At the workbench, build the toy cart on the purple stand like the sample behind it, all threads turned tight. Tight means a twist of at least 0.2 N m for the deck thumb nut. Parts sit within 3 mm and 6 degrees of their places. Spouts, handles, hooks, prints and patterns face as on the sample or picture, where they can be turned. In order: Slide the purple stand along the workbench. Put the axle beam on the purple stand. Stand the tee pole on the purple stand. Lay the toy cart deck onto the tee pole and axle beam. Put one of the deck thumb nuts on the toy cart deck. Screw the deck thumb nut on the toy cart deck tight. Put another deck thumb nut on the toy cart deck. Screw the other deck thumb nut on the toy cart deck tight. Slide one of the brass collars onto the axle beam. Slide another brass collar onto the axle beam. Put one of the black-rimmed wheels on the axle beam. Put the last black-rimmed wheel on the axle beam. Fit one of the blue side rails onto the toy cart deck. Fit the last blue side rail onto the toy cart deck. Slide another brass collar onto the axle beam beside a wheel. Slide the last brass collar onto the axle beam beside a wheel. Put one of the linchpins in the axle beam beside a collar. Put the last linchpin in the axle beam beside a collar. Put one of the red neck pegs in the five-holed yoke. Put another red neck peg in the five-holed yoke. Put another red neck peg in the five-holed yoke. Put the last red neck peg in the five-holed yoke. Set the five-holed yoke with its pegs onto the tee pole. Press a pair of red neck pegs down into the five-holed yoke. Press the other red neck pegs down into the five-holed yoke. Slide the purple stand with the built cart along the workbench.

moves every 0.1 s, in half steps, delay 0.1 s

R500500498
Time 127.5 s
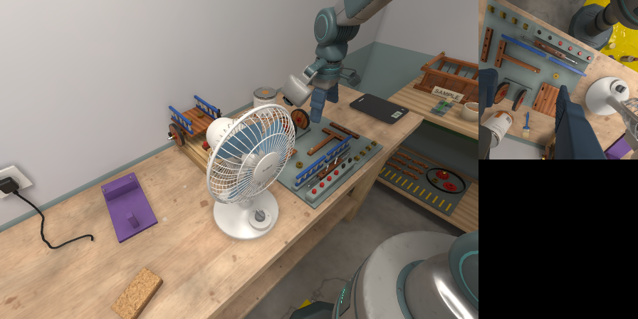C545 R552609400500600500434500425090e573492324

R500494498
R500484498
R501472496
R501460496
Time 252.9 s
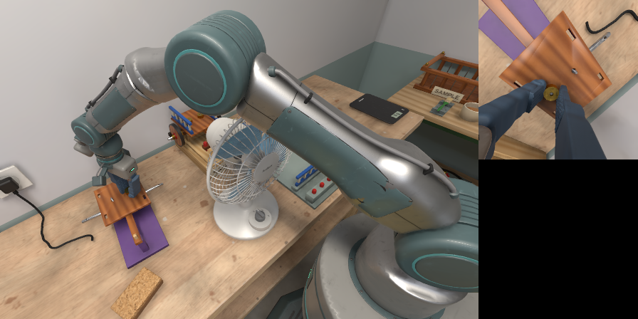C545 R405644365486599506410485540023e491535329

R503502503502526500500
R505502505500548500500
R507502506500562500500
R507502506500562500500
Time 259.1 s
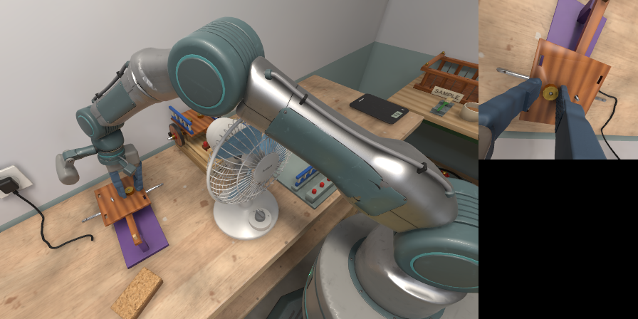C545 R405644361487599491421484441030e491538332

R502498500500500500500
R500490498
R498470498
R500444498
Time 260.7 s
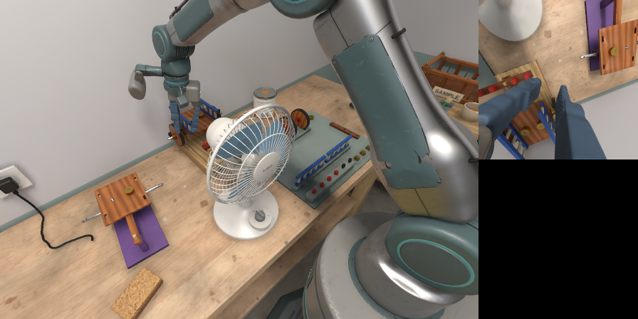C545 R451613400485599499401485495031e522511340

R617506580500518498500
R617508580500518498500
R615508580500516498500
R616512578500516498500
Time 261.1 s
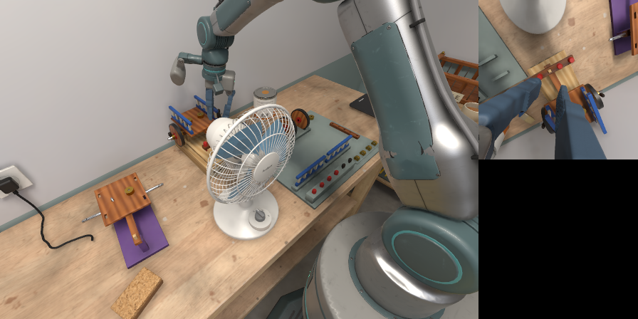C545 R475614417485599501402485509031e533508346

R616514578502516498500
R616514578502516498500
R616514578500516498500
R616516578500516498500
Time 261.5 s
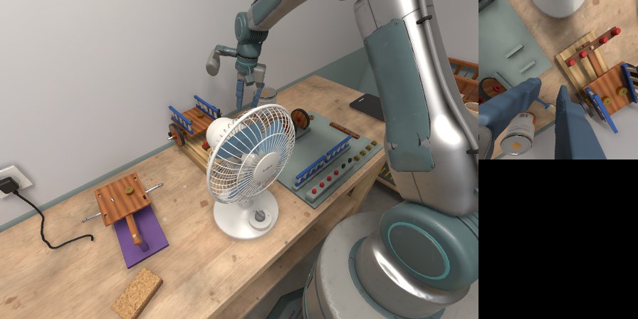C545 R498616433486599502403485520031e542510354

R616518578500518498500
R614518577502518498500
R614522577502518498500
R614524575502520498500
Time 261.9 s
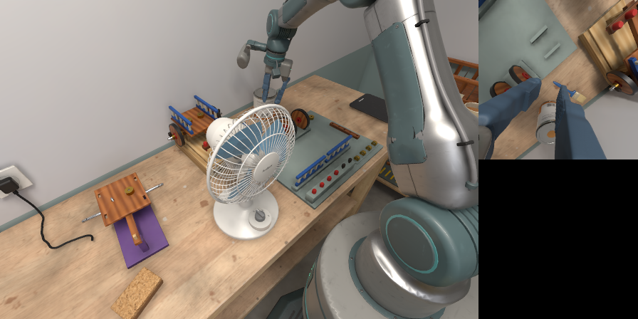C545 R522620450486599504406486531031e552515363

R614528575500522498500
R615530573500524498500
R613538573500528498500
R610548568502532498500
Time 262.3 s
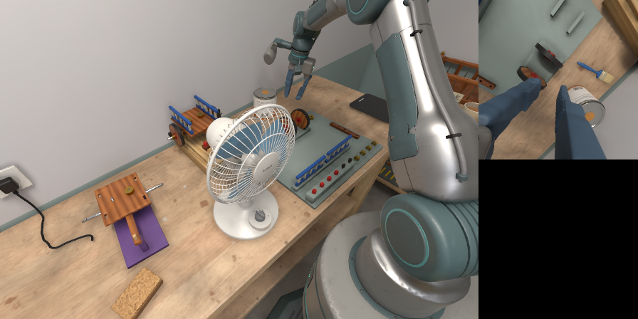C545 R546625466488599505412486546031e562524374

R604562565502536498500
R597578559502542498500
R581588547500540498500
R560592534500532498500
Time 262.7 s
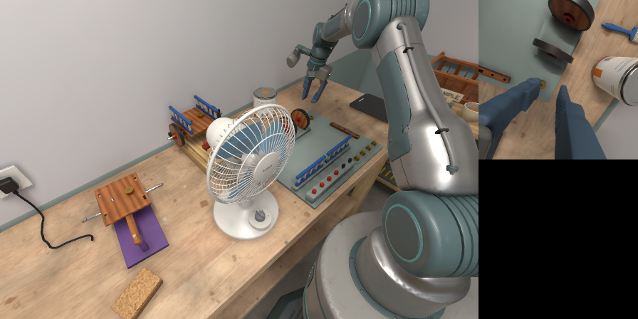C545 R567639479490599508428487568031e571539384

R536582521502520498500
R515568507
R500548500
R497536497
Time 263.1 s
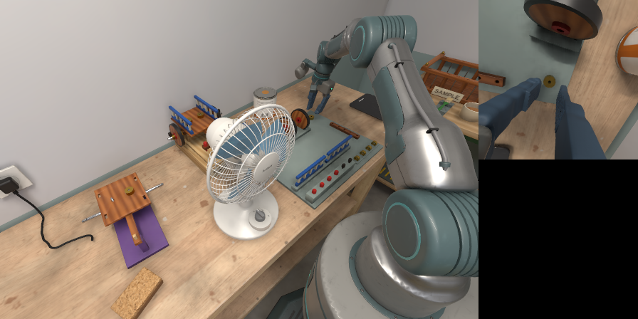C545 R573655483491599510437487576031e576553390

R498522498
R501512496
hold
hold
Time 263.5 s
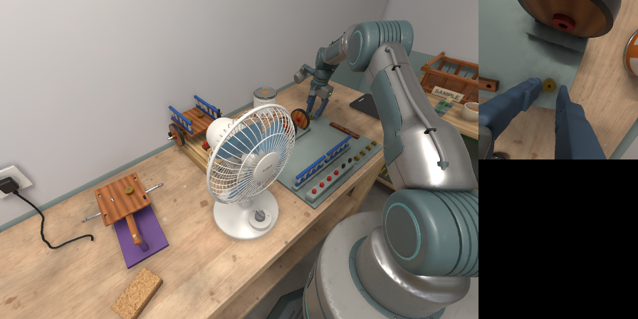C545 R573659483492599510436487576031e575555391

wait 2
R498500498
R497498497
hold
R499500496
hold
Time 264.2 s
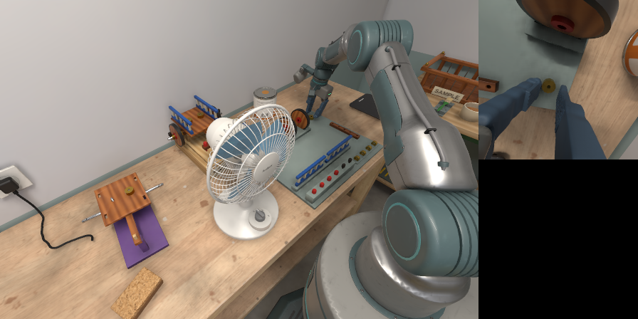C545 R573658483492599510436487576031e575555391

hold
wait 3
R501510494
R502520492
R501526494
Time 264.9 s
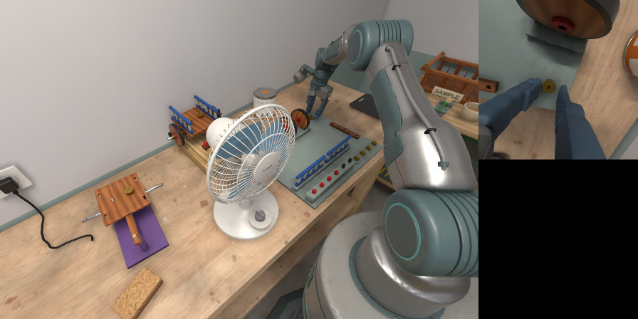C545 R573659483492599510436487576031e575555391

R499522496
R498512498
hold
hold
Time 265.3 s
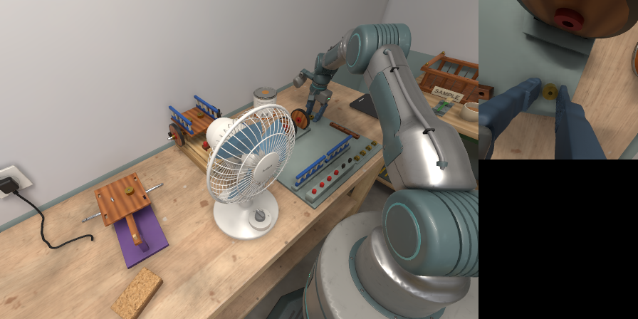C545 R573663483492599510436487576031e575557392

R501502496
R501500496500500500488
hold
hold
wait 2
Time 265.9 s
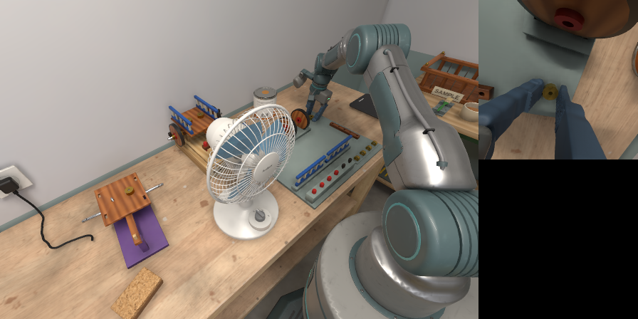C545 R573663483492599510436487576023e575557392

R500500498
R500500498500500500494
hold
hold
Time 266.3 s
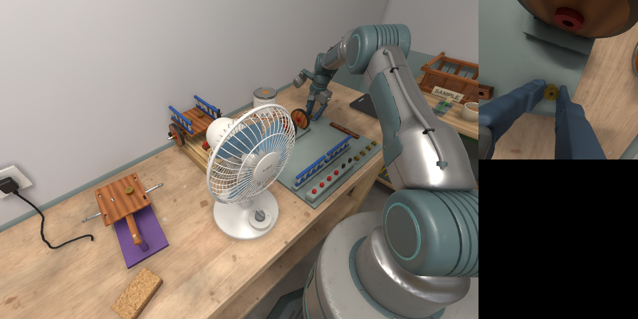C545 R573664483492599510436487576023e575557392

R500484498
R499464496
R494434492502496500500
R482416488500486500500
R457404474500464500500
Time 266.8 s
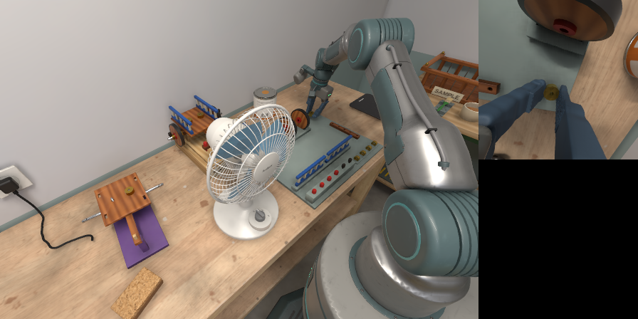C545 R573657482491599510436487575023e575552390

R430406457498444500500
R410412445500434500500
R401424438500434502500
R397440431498442502500
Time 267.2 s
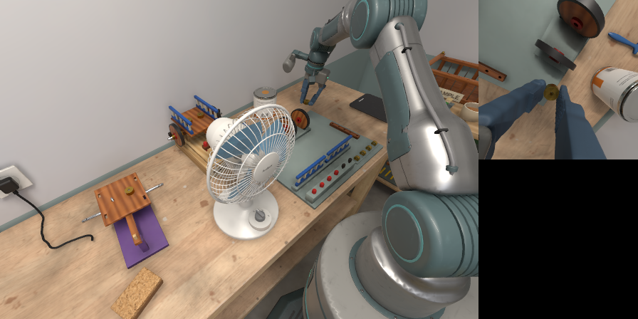C545 R560638475489599507414487549023e569537383

R394454426498454502500
R391464422498462500500
R391468420498466500500
R391470420498470502500
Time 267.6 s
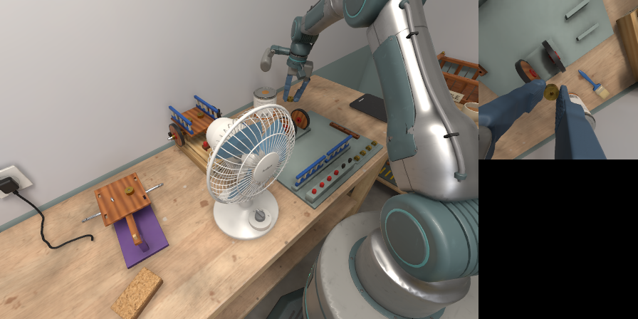C545 R539627461487599503402487517023e560524374

R391472422500472502500
R389476421500474502500
R389478419500476500500
R392480418498478500500
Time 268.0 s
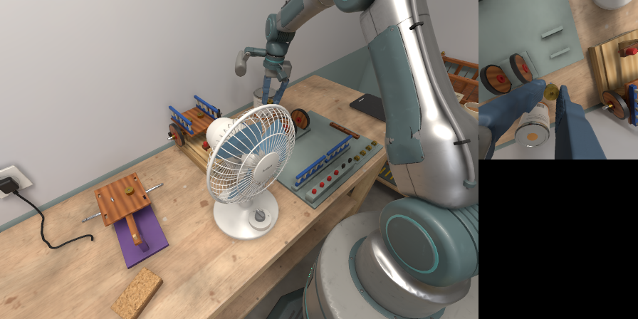C545 R516622445487599500401487496023e550516364

R392480418498478502500
R389482419498480502500
R391482420500480502500
R391484420500480502500
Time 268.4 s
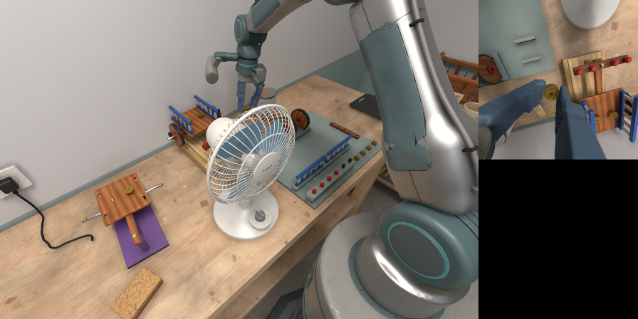C545 R494617429488599498403487481023e540511355

R391484420500482502500
R391486420500482500500
R391488420500480500500
R391488420500480502500
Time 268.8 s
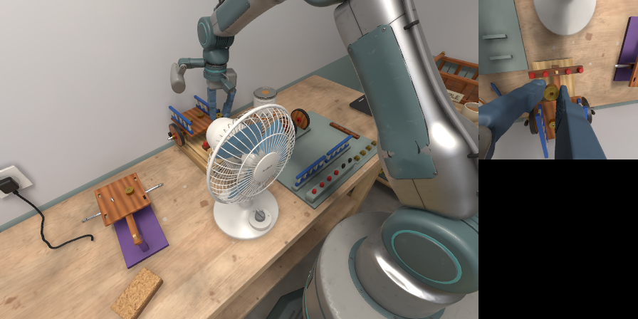C545 R471614412488599496406488468023e531510347

R391490420498480502500
R394490418498480502500
R392492418500478502500
R392494418500476502500
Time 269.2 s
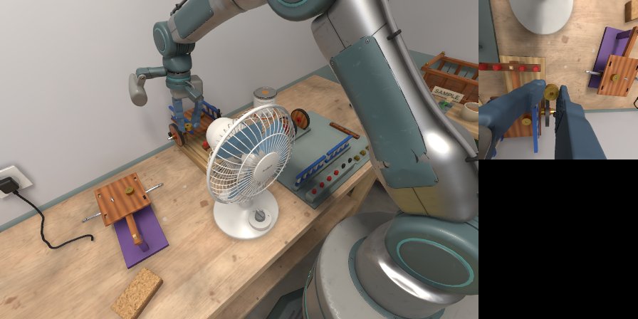C545 R449612396489599494412488455023e520512341

R392498418500476502500
R394502418500474502500
R396506417500470502500
R396518417500466502500
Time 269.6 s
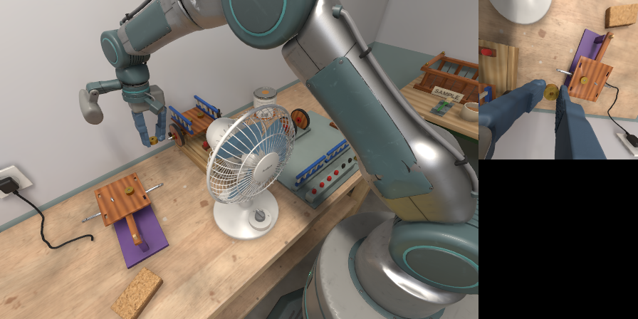C545 R429611381490599493419488442023e508518335

R400530418500462502500
R407552421498454502500
R420568426498452502500
R439578443500460502500
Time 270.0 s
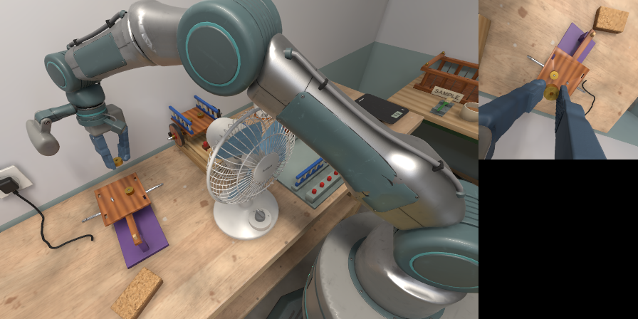C545 R405617362493599490440488421023e494531330

R460576460500472502500
R484566482500486502500
R497556495
R504538501
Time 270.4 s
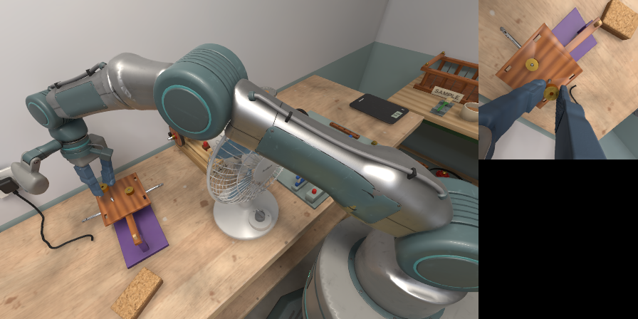C545 R396632353495599488459487410023e485545328

R504530501
hold
R502506500
hold
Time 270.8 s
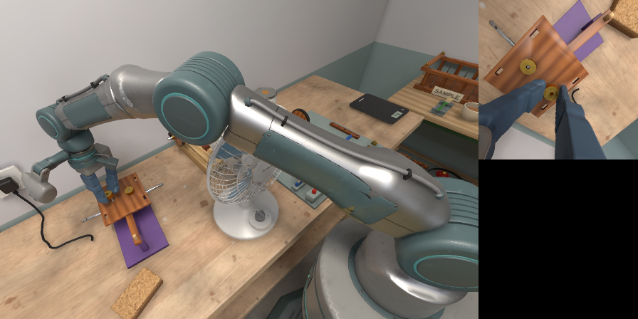C545 R396638353495599488459487410023e484547328

R504500501
hold
hold
hold
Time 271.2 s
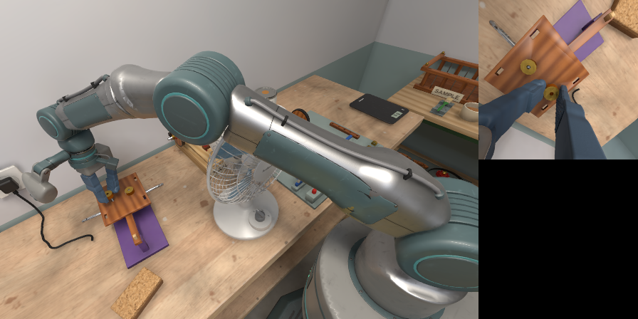C545 R396639353495599488459487410023e484547328

hold
hold
hold
R504500501
hold
R504500501
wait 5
R504506501500500498500
R503512503503500497500
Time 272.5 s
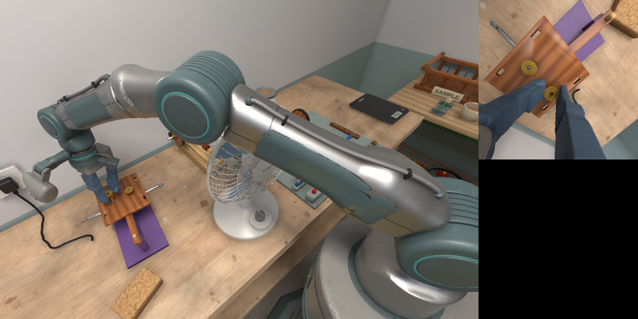C545 R396639353495599488459487410023e484547328

R503518503
R502516500
R504516501
R502514500
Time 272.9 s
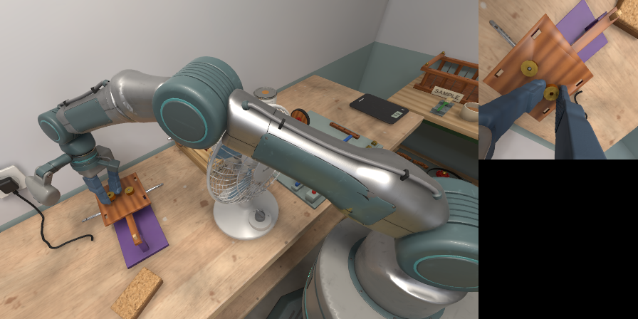C545 R396641354497599489459489410023e483549328

R504512501
hold
hold
R502502502500524498500
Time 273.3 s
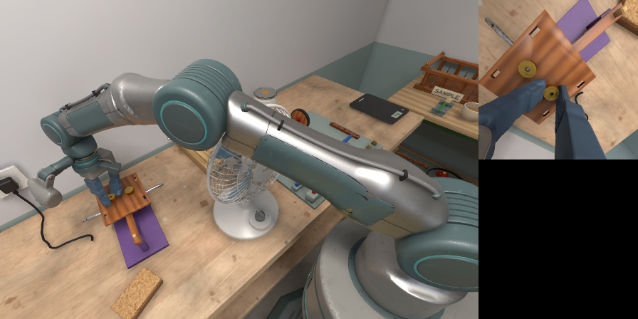C545 R396643353496599489459489410023e483550328

R499502504500550498500
R497502505500578500500
R496502507502596500500
R498502510502606500500
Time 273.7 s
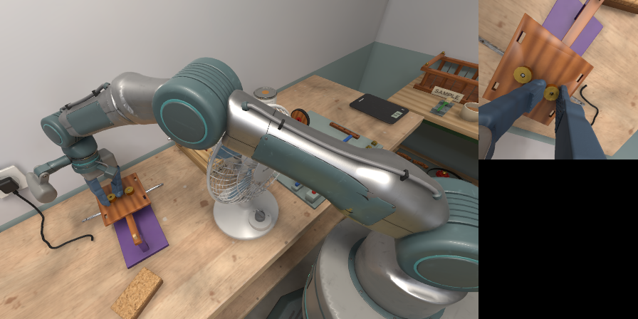C545 R395643354494599491433489427023e483549328

R499502512500608500500
R501502513500608500500
R503502513502608500500
R506502512502608500500
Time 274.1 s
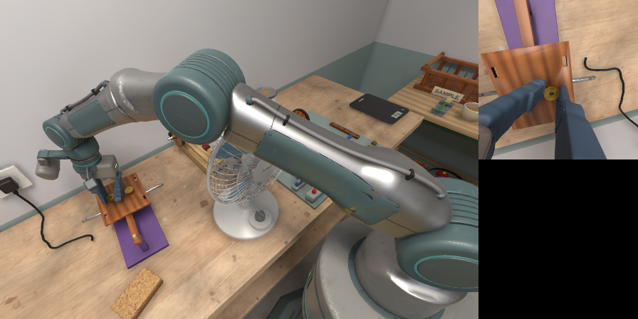C545 R394643356490599497402489484023e484546327

R506502512502608500500
R508502510502608500500
R510502509502610500500
R511502507500610500500
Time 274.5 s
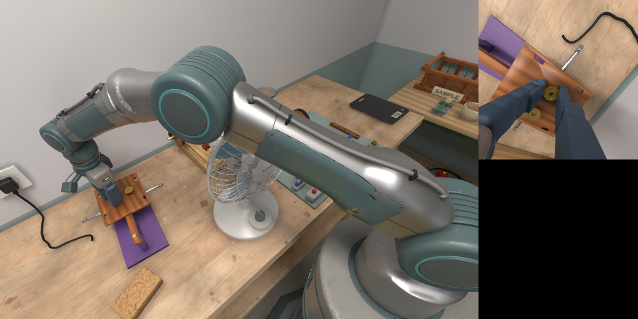C545 R395643358491599506424489564023e484544325

R511502505500606500500
R511500505502588500500
R508500502502568500500
R506500501500538500500
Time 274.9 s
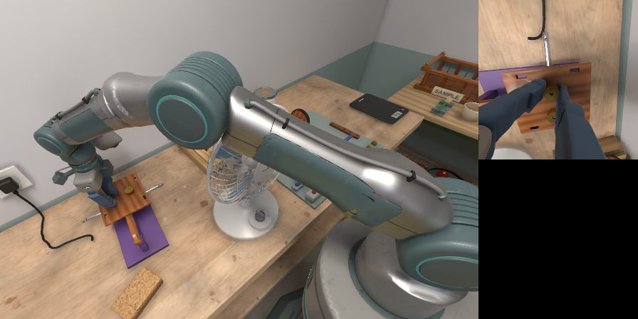C545 R397643359497599510486489598023e483546324

R502500500500514500500
hold
hold
R498498502502474500510
